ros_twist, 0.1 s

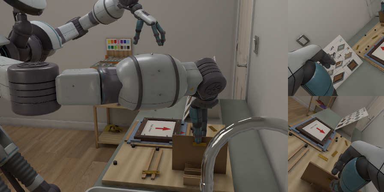R 839 -187 151, 0 0 -100, 0 100 0, 14, tips 21 41 153, 30 75 155, 6 75 155. L 553 474 371, 0 0 -100, -97 25 0, 119, tips 21 14 152, 30 -130 154, 6 -130 154. Base. Camera 855 -1153 574, -19 94 -29, 98 19 -2

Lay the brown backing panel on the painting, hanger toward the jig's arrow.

right_twist: {linear: {x: 0.000, y: 0.000, z: 0.000}, angular: {x: 0.00, y: 0.00, z: 0.00}}
right_gripper: {position: 0.013}
right_thumb: {thumb_x: -0.001, thumb_y: 0.015, thumb_z: 0.005}
right_index: {index_x: -0.001, index_y: -0.018, index_z: 0.003}
right_middle: {middle_x: -0.003, middle_y: -0.016, middle_z: 0.004}
left_twist: {linear: {x: 0.000, y: 0.000, z: 0.000}, angular: {x: 0.00, y: 0.00, z: 0.00}}
left_gripper: {position: 0.119}
left_thumb: {thumb_x: 0.000, thumb_y: 0.000, thumb_z: 0.000}
left_index: {index_x: 0.000, index_y: 0.000, index_z: 0.000}
left_middle: {middle_x: 0.000, middle_y: 0.000, middle_z: 0.000}
cmd_vel: {linear: {x: 0.000, y: 0.000}, angular: {z: 0.00}}
